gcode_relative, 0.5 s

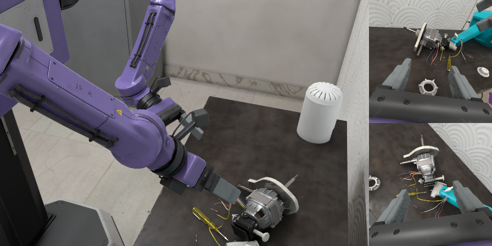R 609 -119 185, 53 40 -75, 81 -51 30, 87. L 491 73 112, 86 -38 -35, -39 -92 2, 75. Camera 712 -618 725, -25 75 -61, 95 32 0

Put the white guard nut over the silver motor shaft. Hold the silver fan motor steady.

T1 G91 G1 X46.0 Y68.8 Z-44.3 A-11.1 B5.9 C-4.8 S87.0
T2 G91 G1 X3.7 Y-7.5 Z-30.7 A0.9 B0.3 C0.0 S75.0
